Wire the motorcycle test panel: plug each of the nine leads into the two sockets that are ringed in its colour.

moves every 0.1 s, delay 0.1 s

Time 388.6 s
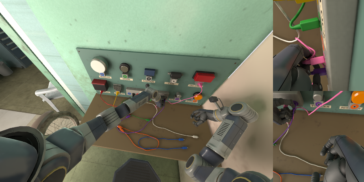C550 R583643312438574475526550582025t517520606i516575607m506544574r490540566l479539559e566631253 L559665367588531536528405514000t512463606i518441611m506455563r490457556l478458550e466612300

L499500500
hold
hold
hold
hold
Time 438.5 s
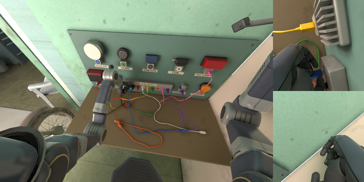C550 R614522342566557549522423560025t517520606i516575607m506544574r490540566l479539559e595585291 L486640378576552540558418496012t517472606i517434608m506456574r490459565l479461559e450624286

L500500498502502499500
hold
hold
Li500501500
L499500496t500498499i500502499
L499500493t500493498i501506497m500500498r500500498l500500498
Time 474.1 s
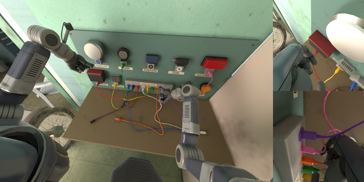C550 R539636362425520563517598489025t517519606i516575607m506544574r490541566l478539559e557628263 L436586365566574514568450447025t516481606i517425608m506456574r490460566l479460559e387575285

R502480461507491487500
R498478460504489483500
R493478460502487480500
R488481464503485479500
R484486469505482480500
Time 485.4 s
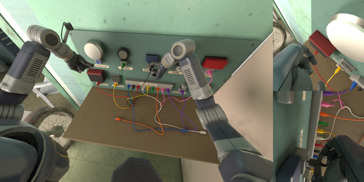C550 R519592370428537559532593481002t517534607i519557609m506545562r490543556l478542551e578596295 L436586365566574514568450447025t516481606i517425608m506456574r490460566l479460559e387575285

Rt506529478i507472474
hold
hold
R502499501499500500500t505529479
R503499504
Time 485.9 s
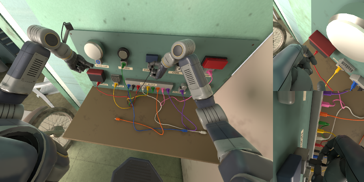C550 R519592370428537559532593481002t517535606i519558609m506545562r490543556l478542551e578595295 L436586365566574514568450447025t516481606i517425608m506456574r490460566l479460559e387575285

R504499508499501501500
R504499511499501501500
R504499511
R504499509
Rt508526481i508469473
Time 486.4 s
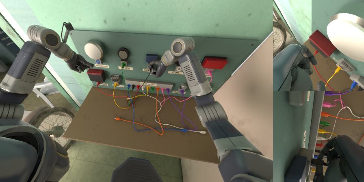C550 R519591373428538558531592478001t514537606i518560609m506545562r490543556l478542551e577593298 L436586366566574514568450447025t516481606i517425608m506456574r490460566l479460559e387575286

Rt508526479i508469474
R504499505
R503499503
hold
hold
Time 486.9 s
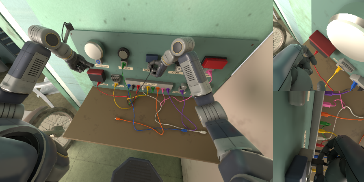C550 R519591373428538558531592478001t514537605i518560609m506545562r490543556l478542551e577593297 L436586366566574514568450447025t516481606i517425608m506456574r490460566l479460559e387575286

hold
R501500499500500500500
hold
hold
hold
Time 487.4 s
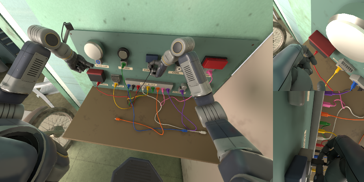C550 R519591372428538558531592478000t514537606i518560609m506545562r490543556l478542551e577594297 L436586365566574514568450447025t516481606i517425608m506456574r490460566l479460559e387575285

R501499498
hold
hold
hold
Rt505520487i505476484 L505501494502502501500
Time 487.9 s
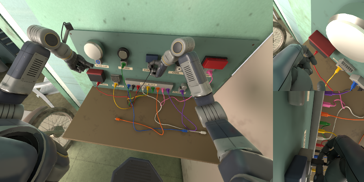C550 R519591372428538558531592478000t514537606i518560609m506545562r490543556l478542551e577594296 L436586365566574514568450447025t516481606i517425608m506456574r490460566l479460559e387575285

Rt501506497i501492497 L510504489503504502500
R502500499t500499500i500501500 L517508482505507504500
R504500498t500498500i500503500 L523511475507510505500
R506499491501501500500t500496500i500504500 L529515469509513507500e498516486
R507499483t501496499i500505499m500500501r500500501 L534517466510514508500e499516486
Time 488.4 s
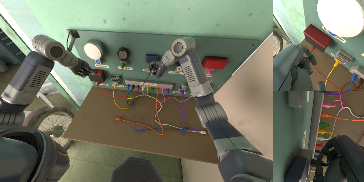C550 R520591372428538558531593478003t514535606i518561610m506545562r490543556l478542551e577594296 L444590357563577513564459434025t516481606i517425608m506456574r490460566l479460559e386580281

R508497476501499499500t501488500i499511499m500499505r500499502l500500503 L537518465510515508500e501517488
R509492472502496497500t501486500i498512498m500499506r500498506l501498505 L537518465510515508500e502516490
R509486471505492494500t501489501m500500506r500499504l501497504 L538519466510515508500e504515495
R508480472508489491500t501495500i499503499m500500506r500497504l501498504 L538520468509514507500e505514499
R508473476511485488500m500500505r500498503l500500503 L539521470507511505500e508512506
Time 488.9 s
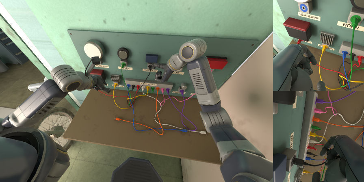C550 R524587359426539555539591487024t515520606i516575608m506544569r490541561l478539556e582597292 L463601339554584512547483413025t516481606i517425608m506456574r490460566l479460559e386589275

R507469480513482485500m500499504r500499503 L539521472506509504500e512512513
R508466483514481484500r500500502l501500502e525466504 L541521474504507503500e518513521
R509465485514481484500r500500502l501500501e536454499 L541522475503505501500e524513526
R511464488514481484500r500500502l501500501e538448494 L542522476502503501500e529516530
R512464489513481485500l500500501e535447488 L543522478502503501500e536517531
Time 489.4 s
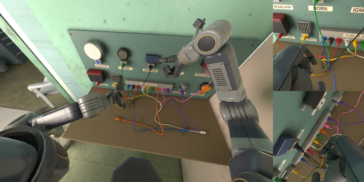C550 R528570349423549541561575525024t516519606i516574608m506543574r490539565l479539559e594582293 L485613325551585513535493407025t516481606i517425608m506456574r490460566l479460559e394596283

R513463491514481485500r500501501e531448484 L544522480502503501500e540517530
R513463492514481484500e521459486 L544523482502503500500e543517525
R512463493514481484500e511471490 L544522483502503500500e545517521
R512463494514481485500e507478492 L544522484502503501500e547516516
R512462495514481485500 L545521486502503501500e547514512
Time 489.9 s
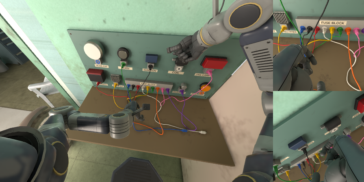C550 R535551344427563528563544564024t516519606i516574608m506543574r490540566l478539560e607558286 L509626315550585513529497404025t516481606i517425608m506456574r490460566l479460559e416605298

R513462495514481484500 L547520487502504500500e546512508
R513463496515481484500 L547519488502504500500e545510505
R513463497515481484500 L547518489502503500500e545508503
R513463497514481484500 L548517490502503500500e545504501
R512464497514482485500e498490499 L548517491502504500500e544501500
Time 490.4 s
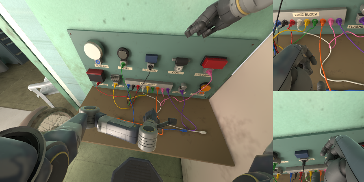C550 R543531343439576523543507590024t516519606i516574608m506543574r490540566l478539560e610548282 L534637309550586513524501403025t516481606i517425608m506456574r490460566l479460559e442611302

R511467498513484486500e494495505 L548515492501504500500e542498499
R509472499511486488500e491499510 L549513493501505500500e541496498
R505480499508489491500e493499508 L549512494501507500500e539492498
R503488499505493494500 L550511495501508499500e536490498
L550510496501509499500e534489497
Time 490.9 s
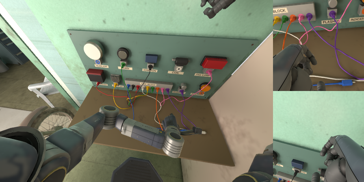C550 R549517342451584524517482597024t516519606i516574608m506543574r490540566l478539560e607545284 L561646305550586510514503401025t516481606i517425608m506456574r490460566l479460559e466610302

R499498498 L550510496500511499500e533488496
L550511496500511499500e532488494
L548512496500511500500e532488491
L543512496500510500500e529489489
L536510497500509499500e524490489
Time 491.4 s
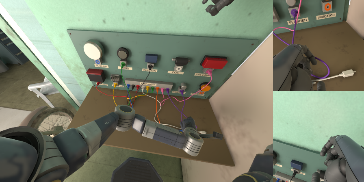C550 R549516342451584524515481597024t516519606i516574608m506543574r490540566l478539560e607544284 L588652303551586501495504400025t516481606i517425608m506456574r490460566l479460559e485604298

L525507498500507499500
L515504499500504499500
L507501500
hold
hold
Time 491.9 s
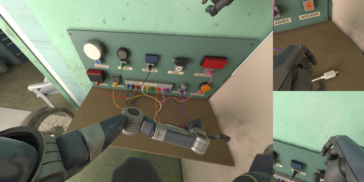C550 R549516342451584524515481597024t516519606i516574608m506543574r490540566l478539560e607544284 L599656302551586497487504401025t516481606i517425608m506456574r490460566l479460559e493601293

hold
hold
hold
R497499499 L498499500
R496499499 L497499500
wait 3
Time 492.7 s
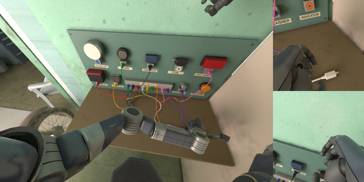C550 R548516343451584524516481597024t516519606i516574608m506543574r490540566l478539560e607544284 L598656302551586497487504401025t516481606i517425608m506456574r490460566l479460559e493601294

L503502499499500500500t500497500i500504500
L507506498t501496500i501505500
L510509498i501505500
L510512498i501505500
L507511498t500499500i500505500
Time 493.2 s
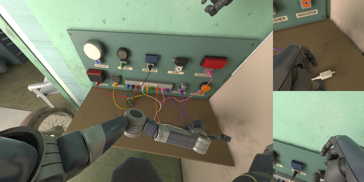C550 R548516342451584524515481597024t516519606i516574608m506543574r490540566l478539560e607544284 L602659302551586496487503401019t517477606i517430608m506456574r490460566l479460559e496601291

L502510498t500497500i500505500
L500507499t500497500i500505500
L499505500t500496500i500505500
Lt501496500i501505500
Li501505500
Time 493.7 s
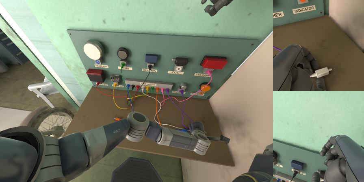C550 R548516343451584524515481597024t516519606i516574608m506543574r490540566l478539560e607544284 L604664301551586496487503401011t517473606i518438608m506457574r490460566l479460559e499601287

L499500499t500496500i501506500
Lt500496500i501505500
Lt499496500i500506500
Lt500498500i500501499
Lt501489495i502512493m500500499r500499498l500500499
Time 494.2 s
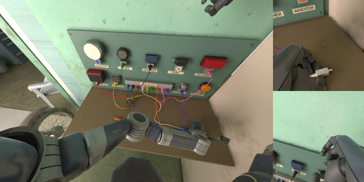C550 R548516343451584524515481597024t516519606i516574608m506543574r490540566l478539560e607544284 L604664301551586496487503401003t518469607i519444609m506457574r490460566l479460559e499601287

Lt502477486i505522483m500500497r500500497l500500497
Lt503475484i506524481
Lt502479487i504521485m500500497r500500497
Lt502477486i505523483m500500497r500500497l501499498
Lt503475483i506525480m500500497l501499498
Lt504471478i507528475m500500497r500500497l501499498
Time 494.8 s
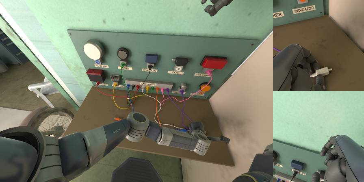C550 R548516343451584524515481597024t516519606i516574608m506543574r490540566l478539560e607544284 L604664301551586496487503401002t518467607i519444609m506456570r490460562l479460556e499601287

L499499499t504470476i508529473m500500497l500500498
L499496499m500500497r500500497l500500498
L497489500499499500500t503471478i507529475m500500497l500500498
L495483500497497499500t502475482i506527479m500500497r500499497l500499498
L488478502494492499500t502479486i506524483m500500497r500499497l500499498e493496512
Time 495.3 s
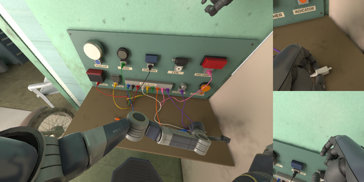C550 R548516343451584524516481597024t516519606i516574608m506543574r490540566l478539560e606544284 L603662301551586496487502401001t519466607i518443609m506456565r490460559l479459553e498601288

L482474503492488499500t501482489i504521487m500499497l500499498e490496515
L475472505488484499500r500499499e486499515
L470472506485480498500t501479486i505523484m500498500r499498499e484502513
L467471508484478497500t502476483i506525480m500499501r499498500e484503512
L467469508484477497500t503473480i506527477e485502511
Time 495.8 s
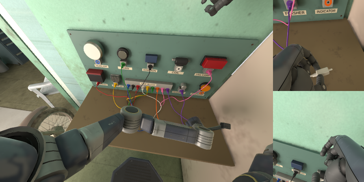C550 R548516342451584524515481597024t516519606i516574608m506543574r490540566l478539560e607544284 L593649304555583493512484402002t518467608i519444610m506455561r490458556l478458550e491600295

L468465509485476496500t503470478i507529474e486501510
L469462511487476494500t504468475i508530471e487501509
L470460513488476493500e489500508
L472457515489476492500e491497508
L475456518490476492500
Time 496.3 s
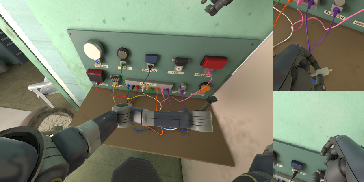C550 R548516342451584524515481597024t516519606i516574608m506543574r490540566l478539560e607544284 L577629310565576498548457423002t518466608i518443610m506454562r490457556l478458550e484601301

L477457521491476491500
L480459526491476491500
L482461530491477491500
L485465534491477489500t504471476i508531472e499487509
L487470538492478487500e496489510
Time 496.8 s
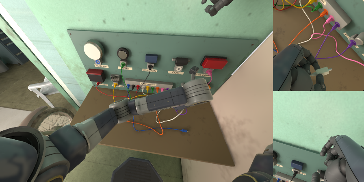C550 R548516342451584524516481597024t516519606i516574608m506543574r490540566l478539560e607544284 L566606323574565517565437459001t518465608i518443610m506454562r490457556l478458550e483597304

L490476542493480486500e495492508
L494481544495483486500e496493506
L497486540496486488500t504470475i508532471e497494505
L499491532498490491500e499494504
L500495522499494495500e499495503
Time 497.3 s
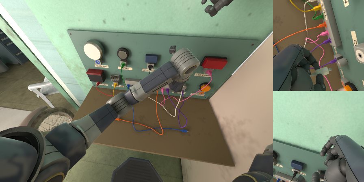C550 R548516342451584524515481597024t516519606i516574608m506543574r490540566l478539560e607544284 L562594346579550536557418490001t518465608i518443610m506454562r490457556l478458550e481593308

L500497513500497497500t504471477i508531473
Lt504475481i507529476m500500499r500499499
L499499500t504479485i506526481m500499498r500499498l500499499
Lt503483489i505522485
Lt503484490i504520487r500499499
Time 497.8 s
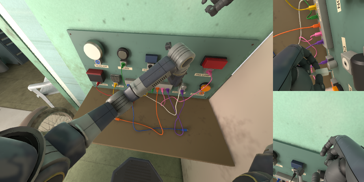C550 R548516342451584524516481597024t516519606i516574608m506543574r490540566l478539560e607544284 L563592354579546541552415494001t517465607i518442610m506454562r490457555l478458550e481591309

Lm500501501l500500501
Lr500500501l500501501
hold
hold
hold
L499500504498499500500
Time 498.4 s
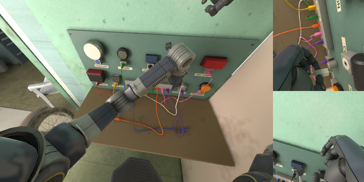C550 R548516342451584524515481597024t516519606i516574608m506543574r490540566l478539560e607544284 L563592354579546541553415494002t517466607i519444610m506455562r490456555l478458550e481591309

L499500510495497501500
L500499515494496501500
L500499516494496501500
L500499513496497500500
L500498510498498500500
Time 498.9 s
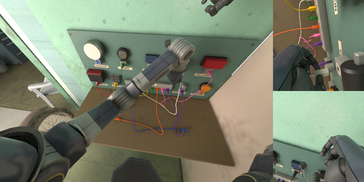C550 R548516342451584524516481597024t516519606i516574608m506543574r490540566l478539560e607544284 L563593360576550541554416503002t517466607i519444610m506455562r490456555l478458550e484586310

L499498506499499500500
L499499504
Lt504479488i505521485m500500501
Lt504477485i505524482l501500501
Lt505474483i506526479
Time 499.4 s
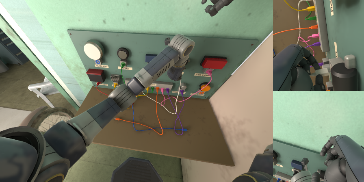C550 R548516342451584524515481597024t516519606i516574608m506543574r490540566l478539560e607544284 L564593363575551541554416506002t517466607i518444610m506455562r490456555l478458550e485583311

Lt505472480i507528476
Lt506469477i508530472
L498499502t506469476i508531471
L498499504499499500500
L499499506498499500500i509532470
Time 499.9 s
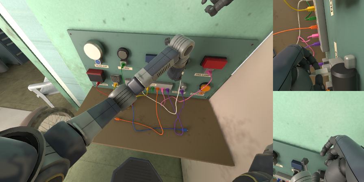C550 R548516343451584524515481597024t516519606i516574608m506543574r490540566l478539560e607544284 L564593363576551541554416506001t516465607i518443611m506455563r490456556l478458551e485583311

L499499510498498501500
L499499512
L498500512499499500500t508472478i509534469
L497501512t509474481
L497501512
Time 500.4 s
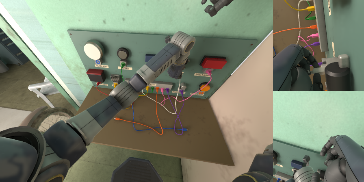C550 R548516343451584524516481597024t516519606i516574608m506543574r490540566l478539560e607544285 L564592366575553540554417510000t514462605i518440611m506455563r490456556l478458551e487580312

L496501508t508474480i509535470
L496501505
L496501503
hold
L495501503
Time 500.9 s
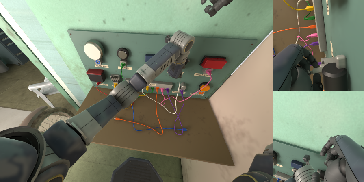C550 R548516343451584524516481597024t516519606i516574608m506543574r490540566l478539560e607544285 L565592367575553540554416510000t514462605i518440611m506455563r490456556l478458551e487579311

hold
hold
L498499500500500500500
hold
L498500500
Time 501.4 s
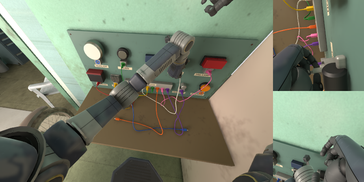C550 R548516343451584524516481597024t516519606i516574608m506543574r490540566l478539560e606544285 L564592366575553540554417510000t514462605i518440611m506455563r490456556l478458551e487579311

hold
L499499499
hold
L498499499
hold
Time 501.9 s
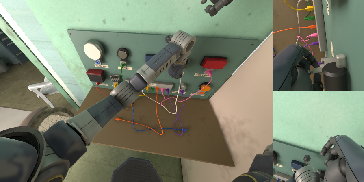C550 R548516342451584524515481597024t516519606i516574608m506543574r490540566l478539560e607544284 L565592366575553540554417510000t515462605i518440611m506455563r490456556l478458551e487579310

Li508533472
Lt506478484i507531475m500501501r500501501
Lt504494495i503514489m500501505r500500503l501502504
Lt502513501i499492496m500500508r500502508l501502506
Lt501515501i498485497m500501510r500503508l501502507
Lt501518503i498482498m500502505r500502506
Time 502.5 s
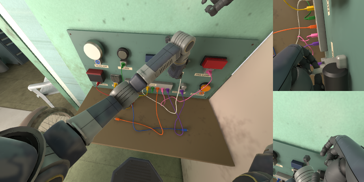C550 R548516342451584524515481597024t516519606i516574608m506543574r490540566l478539560e607544284 L565592366575553540554416510005t516467605i518439607m506456569r490458561l479460555e487580310

Li498489500m500501504r500501503l500501503
Lt501509500i500497500r500500502
Li500501501l500500501
L497501500
L495501500t503502499
